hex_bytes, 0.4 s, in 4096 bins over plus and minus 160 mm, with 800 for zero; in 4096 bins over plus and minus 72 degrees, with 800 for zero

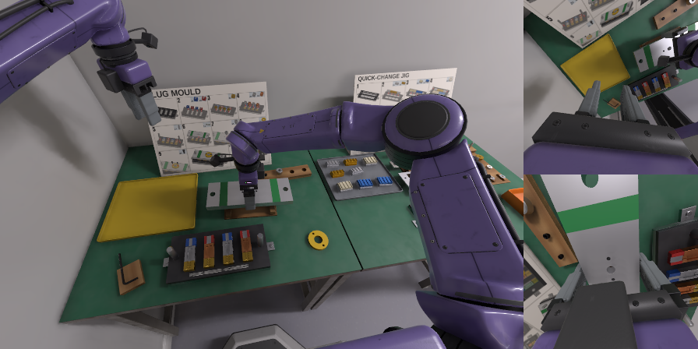R -39 530 397, 0 100 0, 9 0 -100, 92. L -269 276 432, 0 100 0, 86 0 -51, 38. Base. Camera 596, 0 75 67, 100 0 0

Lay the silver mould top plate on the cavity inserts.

66FAC36597FD8027D220F80080080080080080099A800800800
